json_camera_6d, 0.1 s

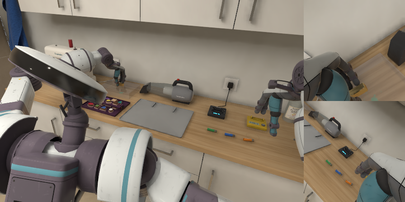R 425 70 716, -3 88 48, 16 -47 87, 119, tips 21 -14 152, 30 130 154, 6 130 155. L -234 -134 1395, -3 87 49, -40 44 -80, 27, tips 21 -34 153, 34 -81 155, 9 -81 155. Base. Camera 623, 3 -88 -48
{"right": {"position": [0.425, 0.070, 0.716], "rotation": [-0.987, -0.104, 0.126, 0.160, -0.466, 0.870], "gripper": 0.119, "thumb": [0.021, -0.014, 0.152], "index": [0.030, 0.130, 0.154], "middle": [0.006, 0.130, 0.155]}, "left": {"position": [-0.234, -0.134, 1.395], "rotation": [0.915, 0.218, -0.339, -0.402, 0.437, -0.804], "gripper": 0.027, "thumb": [0.021, -0.034, 0.153], "index": [0.034, -0.081, 0.155], "middle": [0.009, -0.081, 0.155]}, "base": [0.000, 0.000, 0.000]}

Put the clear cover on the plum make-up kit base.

{"right": {"position": [0.425, 0.070, 0.715], "rotation": [-0.987, -0.103, 0.127, 0.160, -0.466, 0.870], "gripper": 0.119, "thumb": [0.021, -0.014, 0.152], "index": [0.030, 0.130, 0.154], "middle": [0.006, 0.130, 0.155]}, "left": {"position": [-0.233, -0.133, 1.395], "rotation": [0.915, 0.218, -0.339, -0.403, 0.437, -0.804], "gripper": 0.018, "thumb": [0.021, -0.039, 0.154], "index": [0.034, -0.076, 0.155], "middle": [0.009, -0.076, 0.155]}, "base": [0.000, 0.000, 0.000]}
